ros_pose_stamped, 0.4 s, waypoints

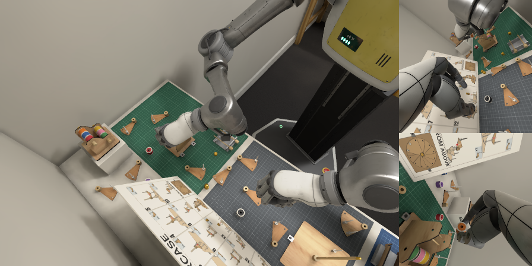R 695 -185 126, 17 -70 -69, 98 17 8, 9, tips 15 32 134, 17 67 136, 7 47 74, -11 44 66. L 569 160 173, 24 3 -97, -59 80 -12, 24, tips 14 -23 134, 16 -79 135, 7 -47 80, -11 -44 72. Base. Camera 773 181 737, -24 -43 -87, -84 55 -4
right_pose: {position: {x: 0.6953, y: -0.1854, z: 0.1256}, orientation: {x: 0.605, y: 0.691, z: -0.226, w: 0.324}}
right_gripper: {position: 0.0093}
right_thumb: {thumb_x: 0.0154, thumb_y: 0.0316, thumb_z: 0.1343}
right_index: {index_x: 0.0169, index_y: 0.0668, index_z: 0.1359}
right_middle: {middle_x: 0.0070, middle_y: 0.0474, middle_z: 0.0743}
right_ring: {ring_x: -0.0109, ring_y: 0.0444, ring_z: 0.0660}
left_pose: {position: {x: 0.5689, y: 0.1597, z: 0.1730}, orientation: {x: -0.315, y: 0.941, z: -0.021, w: 0.119}}
left_gripper: {position: 0.0236}
left_thumb: {thumb_x: 0.0140, thumb_y: -0.0229, thumb_z: 0.1341}
left_index: {index_x: 0.0161, index_y: -0.0787, index_z: 0.1351}
left_middle: {middle_x: 0.0066, middle_y: -0.0468, middle_z: 0.0800}
left_ring: {ring_x: -0.0109, ring_y: -0.0436, ring_z: 0.0719}
base: {forward: 0.0000, left: 0.0000, turn_left: 0.000}

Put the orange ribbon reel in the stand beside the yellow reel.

right_pose: {position: {x: 0.6793, y: -0.1994, z: 0.1270}, orientation: {x: 0.533, y: 0.674, z: -0.309, w: 0.408}}
right_gripper: {position: 0.0000}
right_thumb: {thumb_x: 0.0162, thumb_y: 0.0371, thumb_z: 0.1333}
right_index: {index_x: 0.0165, index_y: 0.0628, index_z: 0.1340}
right_middle: {middle_x: 0.0069, middle_y: 0.0473, middle_z: 0.0747}
right_ring: {ring_x: -0.0109, ring_y: 0.0444, ring_z: 0.0659}
left_pose: {position: {x: 0.5690, y: 0.1597, z: 0.1729}, orientation: {x: -0.315, y: 0.941, z: -0.021, w: 0.119}}
left_thumb: {thumb_x: 0.0137, thumb_y: -0.0224, thumb_z: 0.1341}
left_index: {index_x: 0.0159, index_y: -0.0782, index_z: 0.1350}
left_middle: {middle_x: 0.0062, middle_y: -0.0472, middle_z: 0.0798}
left_ring: {ring_x: -0.0110, ring_y: -0.0436, ring_z: 0.0718}
base: {forward: -0.0002, left: -0.0004, turn_left: -0.001}
